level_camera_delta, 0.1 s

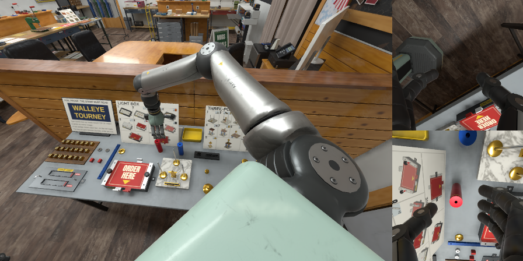R -202 571 495, 1 100 0, 7 0 -100, 59, tips 0 -39 145, 23 38 147, 0 37 147, -23 38 147. L -558 557 -63, 0 100 0, -66 0 75, 56, tips 0 37 145, 23 -95 136, 0 -36 147, -23 -95 136. Base. Camera 781, 0 75 66, 100 0 0

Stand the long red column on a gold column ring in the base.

R472547502500501501501t500500500i500500500m500501500r500500499 L499501501500500500501t500500500i500496496m500501500r500496496 B500500500
